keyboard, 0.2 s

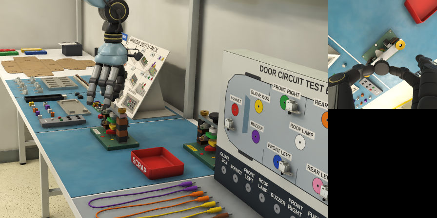R -155 405 1522, 0 100 0, -35 0 -94, 35, tips 0 -32 159, 30 97 175, 0 26 161, -30 99 174. Base. Camera 564, 1 28 96, 100 -4 0

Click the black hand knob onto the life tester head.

> d6 f3 s2 x15 index 0 -1 0 ring 0 -2 1
